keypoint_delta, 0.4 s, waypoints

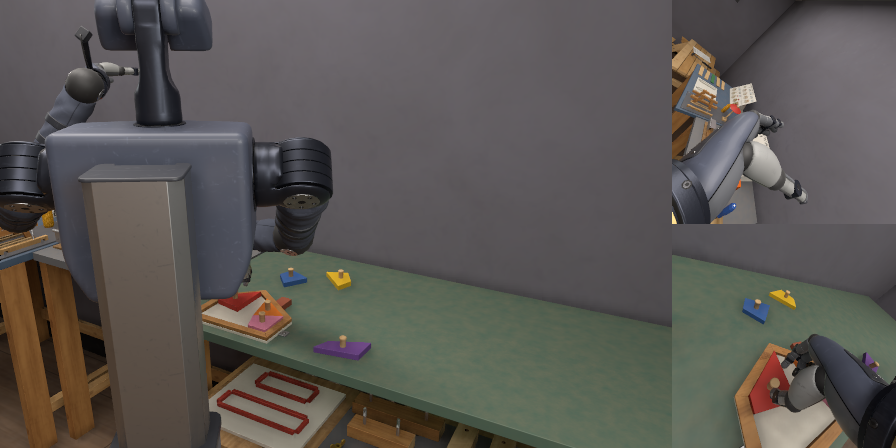R -275 645 1406, -2 98 19, 96 -3 29, 21, tips 15 21 125, 15 72 125, 6 43 74, -10 41 65, -22 40 58. L -514 70 1386, 49 -2 87, 87 2 -49, 96, tips 15 12 123, 21 -106 124, 4 -106 125, -13 -107 122, -28 -104 102. Base. Camera 1515, 0 32 95, 100 -1 0

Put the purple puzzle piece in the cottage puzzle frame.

R592471483477495493451495520t500500500i500499500m500500501r500500501l500500501 L501500500500500500500500500 B500500500
